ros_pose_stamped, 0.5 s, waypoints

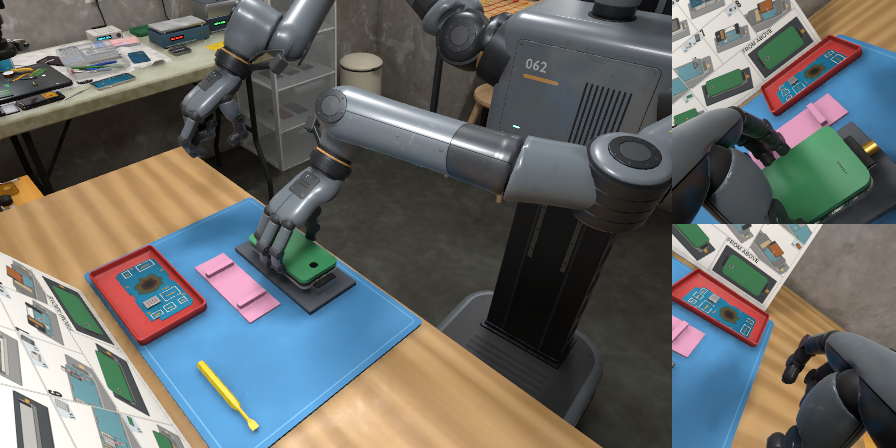R 509 -449 932, 0 0 -100, 97 -25 0, 29, tips 17 15 108, 27 78 109, 6 43 74, -13 40 67. L 537 -236 851, 1 -6 -100, -99 10 -2, 66, tips 17 -7 123, 27 -90 125, 6 -90 125, -16 -90 121. Camera 933 226 1355, -58 -54 -61, -67 74 -1
right_pose: {position: {x: 0.5091, y: -0.4492, z: 0.9317}, orientation: {x: -0.790, y: -0.613, z: 0.002, w: 0.001}}
right_gripper: {position: 0.0294}
right_thumb: {thumb_x: 0.0166, thumb_y: 0.0147, thumb_z: 0.1084}
right_index: {index_x: 0.0268, index_y: 0.0777, index_z: 0.1086}
right_middle: {middle_x: 0.0056, middle_y: 0.0435, middle_z: 0.0744}
right_ring: {ring_x: -0.0131, ring_y: 0.0400, ring_z: 0.0665}
left_pose: {position: {x: 0.5372, y: -0.2362, z: 0.8510}, orientation: {x: 0.668, y: -0.743, z: 0.027, w: 0.017}}
left_gripper: {position: 0.0662}
left_thumb: {thumb_x: 0.0171, thumb_y: -0.0071, thumb_z: 0.1234}
left_index: {index_x: 0.0275, index_y: -0.0898, index_z: 0.1248}
left_middle: {middle_x: 0.0056, middle_y: -0.0898, middle_z: 0.1247}
left_ring: {ring_x: -0.0164, ring_y: -0.0897, ring_z: 0.1211}

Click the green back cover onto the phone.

right_pose: {position: {x: 0.5088, y: -0.4493, z: 0.9317}, orientation: {x: -0.790, y: -0.613, z: 0.002, w: 0.001}}
right_gripper: {position: 0.0297}
right_thumb: {thumb_x: 0.0166, thumb_y: 0.0145, thumb_z: 0.1084}
right_index: {index_x: 0.0266, index_y: 0.0775, index_z: 0.1087}
right_middle: {middle_x: 0.0056, middle_y: 0.0435, middle_z: 0.0746}
right_ring: {ring_x: -0.0132, ring_y: 0.0402, ring_z: 0.0663}
left_pose: {position: {x: 0.5376, y: -0.2354, z: 0.8434}, orientation: {x: 0.669, y: -0.743, z: 0.025, w: 0.018}}
left_gripper: {position: 0.0530}
left_thumb: {thumb_x: 0.0170, thumb_y: -0.0093, thumb_z: 0.1234}
left_index: {index_x: 0.0275, index_y: -0.0886, index_z: 0.1248}
left_middle: {middle_x: 0.0056, middle_y: -0.0891, middle_z: 0.1246}
left_ring: {ring_x: -0.0169, ring_y: -0.0896, ring_z: 0.1210}
